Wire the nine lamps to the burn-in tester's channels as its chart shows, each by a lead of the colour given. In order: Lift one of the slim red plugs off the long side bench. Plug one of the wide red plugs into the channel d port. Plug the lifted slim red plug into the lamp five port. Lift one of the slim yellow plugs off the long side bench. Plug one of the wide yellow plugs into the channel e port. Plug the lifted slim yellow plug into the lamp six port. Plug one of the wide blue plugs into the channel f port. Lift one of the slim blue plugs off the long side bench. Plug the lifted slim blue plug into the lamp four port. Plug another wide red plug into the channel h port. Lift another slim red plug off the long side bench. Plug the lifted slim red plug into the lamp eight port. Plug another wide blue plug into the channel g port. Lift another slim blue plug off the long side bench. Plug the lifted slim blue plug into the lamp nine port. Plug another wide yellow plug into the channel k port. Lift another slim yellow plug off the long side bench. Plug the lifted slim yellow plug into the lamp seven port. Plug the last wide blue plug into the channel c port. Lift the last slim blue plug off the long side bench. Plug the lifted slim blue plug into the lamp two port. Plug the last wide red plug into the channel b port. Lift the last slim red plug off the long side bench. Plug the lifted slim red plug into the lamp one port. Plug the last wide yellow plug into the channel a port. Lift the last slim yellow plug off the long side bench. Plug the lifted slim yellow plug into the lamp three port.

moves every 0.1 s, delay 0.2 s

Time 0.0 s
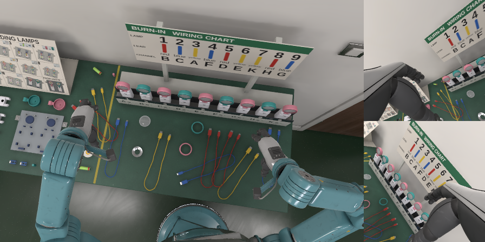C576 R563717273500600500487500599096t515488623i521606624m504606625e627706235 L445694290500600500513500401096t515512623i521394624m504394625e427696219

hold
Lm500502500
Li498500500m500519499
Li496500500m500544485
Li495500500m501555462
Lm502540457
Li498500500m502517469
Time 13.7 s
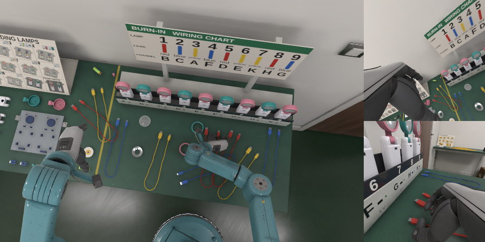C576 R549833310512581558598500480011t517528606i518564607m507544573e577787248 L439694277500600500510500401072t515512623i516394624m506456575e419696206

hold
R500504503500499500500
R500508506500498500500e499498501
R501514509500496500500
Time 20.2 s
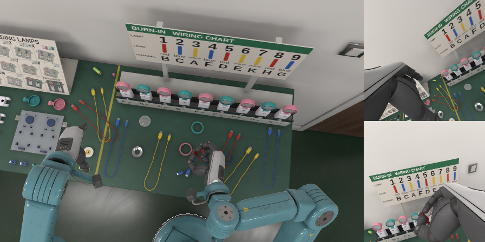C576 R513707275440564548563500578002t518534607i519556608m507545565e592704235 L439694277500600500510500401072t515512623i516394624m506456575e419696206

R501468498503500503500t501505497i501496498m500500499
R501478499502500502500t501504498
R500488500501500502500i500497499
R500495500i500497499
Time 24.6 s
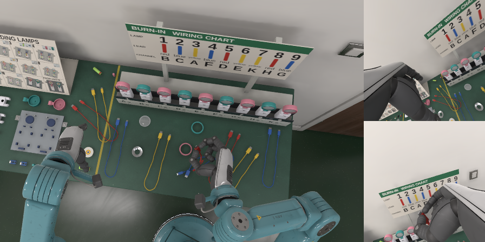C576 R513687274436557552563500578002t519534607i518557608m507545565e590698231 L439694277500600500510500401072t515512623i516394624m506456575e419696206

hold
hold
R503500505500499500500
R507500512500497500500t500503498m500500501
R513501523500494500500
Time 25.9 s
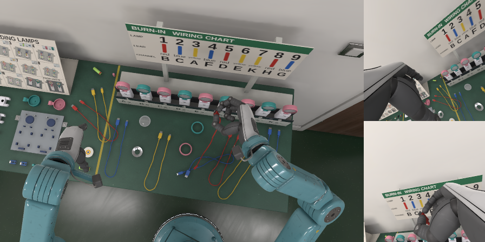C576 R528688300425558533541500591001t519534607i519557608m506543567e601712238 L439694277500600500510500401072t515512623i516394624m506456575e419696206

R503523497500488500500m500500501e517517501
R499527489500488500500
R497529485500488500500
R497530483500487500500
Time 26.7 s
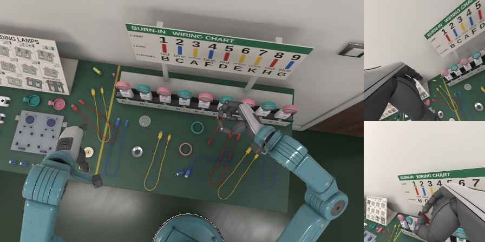C576 R530707297418557505505499600002t518534607i519557608m506544567e614729240 L439694277500600500510500401072t515512623i516394624m506456575e419696206

R495519462500489500500
R494518459500489500500t500504498m500500499
R494517459499490500500i500496498m500500498e513508490
R494517459499490500500t500505498m500500497e515506487
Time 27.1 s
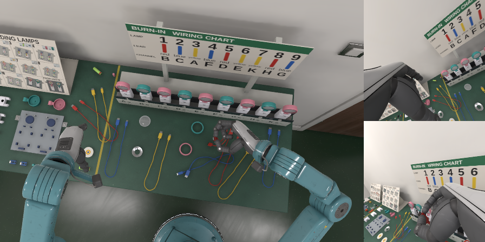C576 R528718281419557489487499599002t518534607i519557608m506544567e622738236 L439694277500600500510500401072t515512623i516394624m506456575e419696206

R494518459500489499500e512506489
R496520462500490499500m500501498
R499523468500491500500
R505532479499493500500m500501499
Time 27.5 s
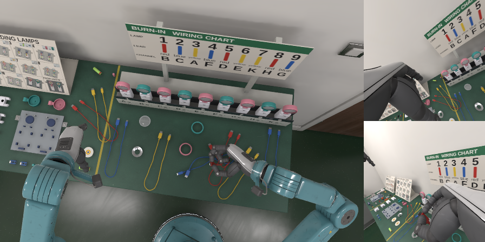C576 R525725263421558478472499596002t518534607i518557608m506544565e628741230 L439694277500600500510500401072t515512623i516394624m506456575e419696206

R512540490499496500500t501504498
R517547500
R521551506500499500500m500499500
R522553508t500505498
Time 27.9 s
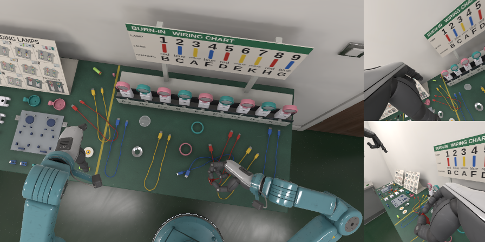C576 R528740255423557471465500594002t518534607i518557608m506545563e636750222 L439694277500600500510500401072t515512623i516394624m506456575e419696206

R522553508
R522553509
R522553509t500505497
R521550508500500499500
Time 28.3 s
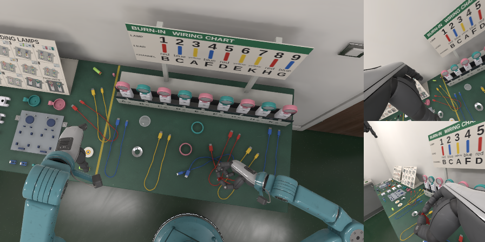C576 R536760258423557471464500593002t518534607i518557608m506545563e641755211 L439694277500600500510500401072t515512623i516394624m506456575e419696206

R519545507
R514533505
R509521504
R505510502
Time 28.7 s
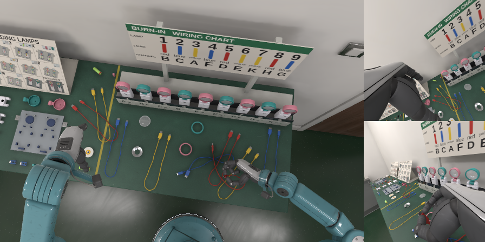C576 R546783261423557470464500593002t518534607i518557608m506545563e644757202 L439694277500600500510500401072t515512623i516394624m506456575e419696206

Rt501504498i501497498
Rt500503499i500498499m500500502
Rm500500503
hold
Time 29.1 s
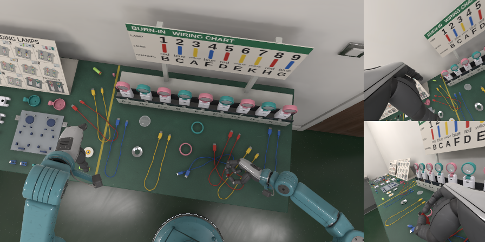C576 R548787262424557471464500593002t518534607i519557608m506545563e644757202 L439694277500600500510500401072t515512623i516394624m506456575e419696206

Rm500500502
R499499499
hold
hold
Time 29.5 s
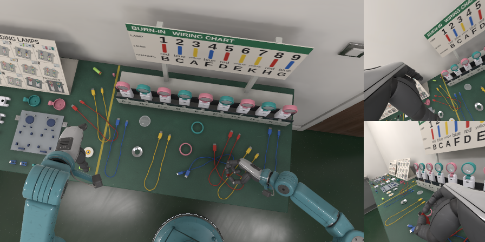C576 R548787262424558471464500593002t518534607i518557608m506544566e644757202 L439694277500600500510500401072t515512623i516394624m506456575e419696206

hold
hold
hold
hold
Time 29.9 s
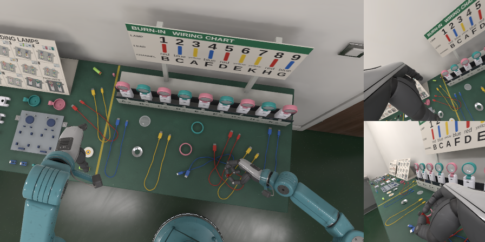C576 R548787262424558471464500593002t518534607i518557608m506544567e644757202 L439694277500600500510500401072t515512623i516394624m506456575e419696206

hold
hold
hold
hold
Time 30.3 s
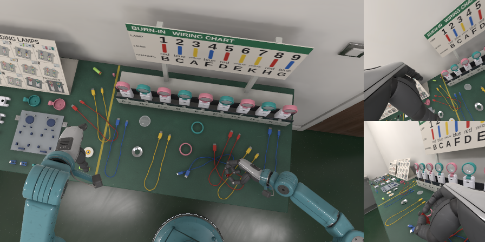C576 R548787262424558471464500593001t518534607i518557608m506544567e644757202 L439694277500600500510500401072t515512623i516394624m506456575e419696206

R495504501501498499500 L500507501501498499500
R488510502502495498500 L499517503502496497500
R476520503503490496500e488514529 L498533507503493495500
R466529505504486495500 L498546509504490493500
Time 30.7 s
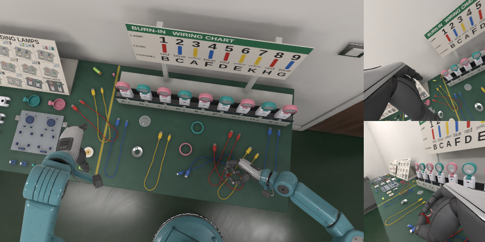C576 R546788262425559470462499593001t518534607i518557608m506544567e643759205 L439696277501600501512501401072t515512623i516394624m506456575e415698206

R460534506505483494500 L498555511505488491500
R457537505506482493500t501503498i501497498m500500501 L498559511505487490500e468527492
R456537505506482492500i501496498 L498561511505487490500e472527492
R456536505506482492500t501504498m500500499 L499561510506487490500e476527494
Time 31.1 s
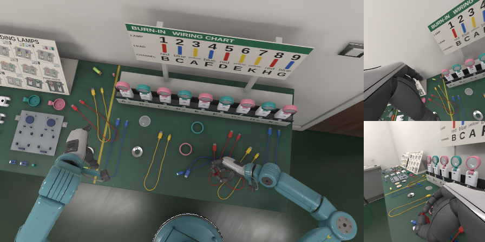C576 R532801264438566458443498582001t518534607i518557608m506544567e632770223 L438716281511599508528505404072t515512623i516394624m506456574e401709203

R458535505506483493500m500500498 L499562511506487490500e480527496
R463531504506484494500t500505498i500495498m500500497 L498562511506486490500
R473523503505489495500 L498561511506486490500
R483514502503493497500m500501498 L499561511506487490500
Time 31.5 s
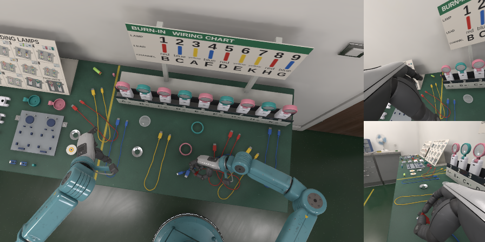C576 R516815265455574450425499566002t519534607i519557608m506544566e618777236 L438739286521596518544507411072t515512623i516394624m506456574e394717201

R492507501i501496498 L499561510505487490500e494522506
Rt500503498i500498498m500500501 L499561511505486491500
Rm500499502 L499561511506486491500
Rm500499503 L500561511506487490500
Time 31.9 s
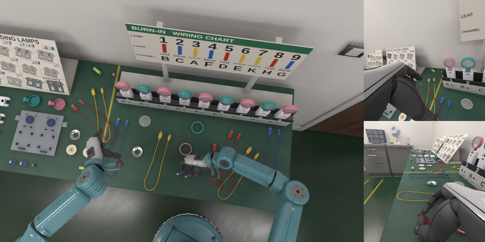C576 R508822266465579449417500556002t518534607i518556608m506545564e607780242 L438768292530590533565506424072t515512623i516394624m506456574e389730204

L499558510506487491500e503525515
L500552509506488492500
L500538506504491494500
L499524504502495496500
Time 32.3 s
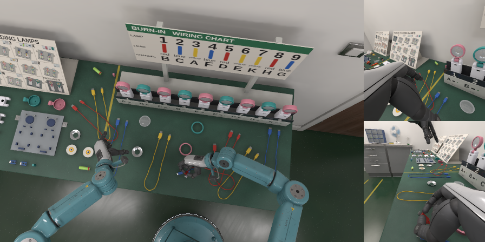C576 R508822266465579449417500556002t518534607i518557608m506544566e608780242 L438794297534582546578502438072t515512623i516394624m506456574e390742211

L499511502501498498500
hold
hold
R500499500 L500499500
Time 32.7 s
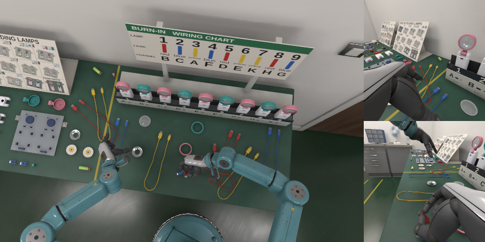C576 R508822266465579449417500556002t518534607i518557608m506544567e608780242 L438803298535579551582500443072t515512623i516394624m506456574e391746212

R500494500e498508494 L501493500501500500500e497519495
R500485500501500500500e494511488 L501484500e496534490
R500478499e491507485 L499478499e500534488
R500476499m500500502e488502486 L498476499e506529489
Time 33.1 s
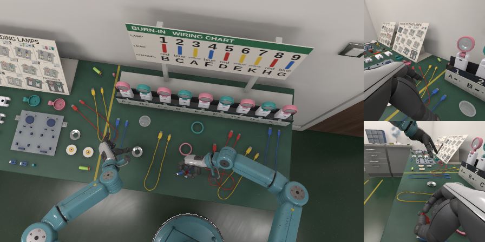C576 R509819266465579449417500556002t518534607i518557608m506544567e607783239 L438799299535579551582500443072t515512623i516394624m506456574e390753210

R500481500e487500486 L499480500e511528491
R500489501e487502488 L500488501e515531493
R500496501499500500500e490507492 L499497501500499500500e515532495
Re494507496 L499502501e509521498
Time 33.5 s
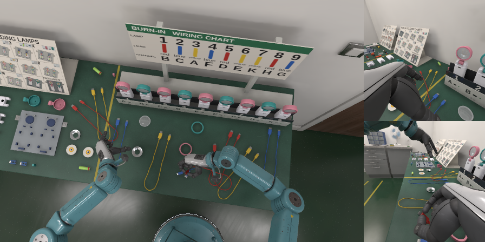C576 R509811266465579450417499556001t518534607i518557608m506544568e602783233 L438791298535579551582500443072t515512623i516394624m506456574e393765206

Le503508500
hold
hold
R500500500 B500498499
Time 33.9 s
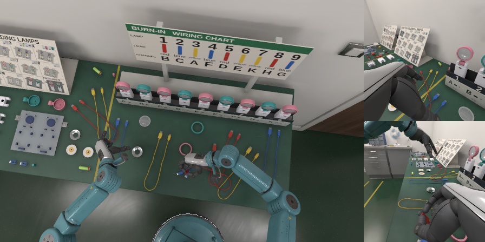C576 R509811266465578449417500556001t518534607i518557608m506544568e600785232 L438791299534579551583500444072t515512623i516394624m506456574e396771206

B501491494
B503479487
B504466479
B505455471
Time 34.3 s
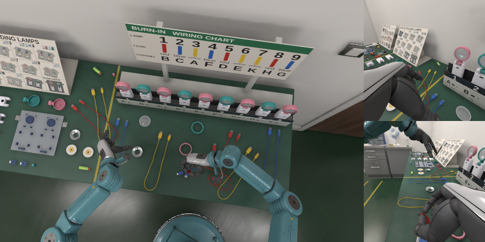C576 R512811267465579449418500557001t518534607i518557608m506544568e602785232 L441791300535579551582500443072t515512623i516394624m506456574e398771207

B505447466
B505442463
B506440462
B506441463
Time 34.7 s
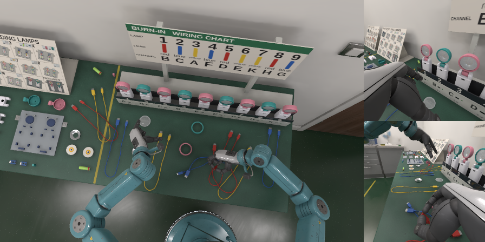C576 R549811271459579453425500566001t518534607i518557608m506544568e636785226 L482791311540579546575500434072t515512623i516394624m506456574e429771224

B505445465
B504452469
B504462476
B503474483
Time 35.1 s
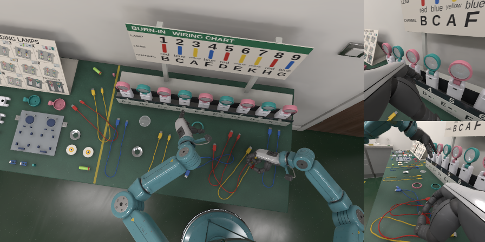C576 R586811271454578458432500574001t518534607i518557608m506544568e667785217 L525791318545579542568500427072t515512623i516394624m506456574e462771237

B502487491
hold
hold
hold
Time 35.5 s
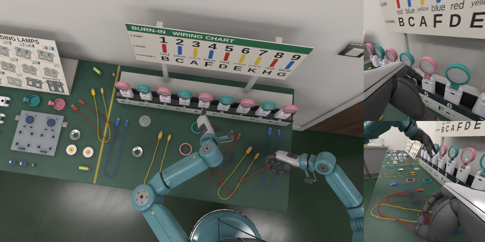C576 R598811270453578460435500576001t518534607i518557608m506544568e677785213 L538791320546579540565500424072t515512623i516394624m506456574e472771241

hold
hold
hold
hold
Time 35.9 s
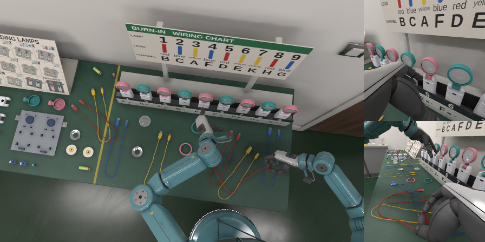C576 R597811270453579460435500576001t518534607i518557608m506544568e676785213 L537791320547579540565500424072t515512623i516394624m506456574e472770241

R497506495500502500500 L501505495500497500500
R493514489500505500500 L503513489500492500500
R487524482500509500500 L506525479499485500500
R483530477500511500500 L508535470499478500500t500497501i500502501
R485526479500509500500 L510542463500474501500t500492501i500508501
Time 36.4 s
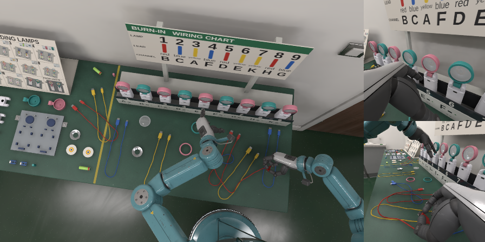C576 R595814268452579461437500578001t518534607i518557608m506544568e677787211 L537794317544579543569500428072t515512623i516394624m506456574e473772240

R490518485500506500500 L511543462500473501500t500489501i500512501e534533497
R495509493 L509534471499479500500t500489500i500511500e529524497
R498503498500501500500 L506524481499485500500t500490498i500507498e521517497
L504519485499489501500t500489492i500508490e518514496
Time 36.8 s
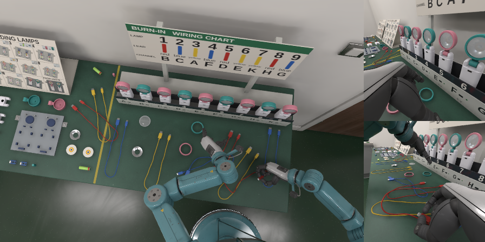C576 R589824260447579468448500585001t518534607i518557608m506544568e677793203 L540810304527579555590500456060t515504624i515403626m506456574e484785239

L507516487500490500500t500487483i500512482e528534478
L505516487500490500500t500490485i500511485e538548460
L501523483499488501500t500491490i501509492e538542458
L502530482500486501500t501490496i501509498e532528466
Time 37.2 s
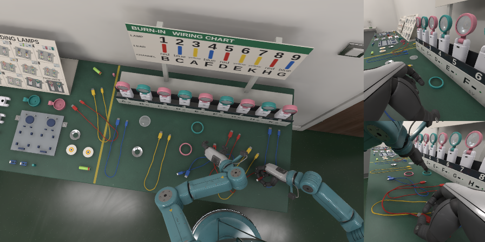C576 R588825259447579468449500586001t518534607i518557608m506544568e677794202 L543819296516579559597499475033t516487613i516421612m506456574e498801230

L504529485500489501500t500498499i500502499m500500499e524518475
L503521492500494500500t500500499i500502500m500501500e515510484
L501512497t500499500i500502500m500501500e507505491
Lt501497500m500500501
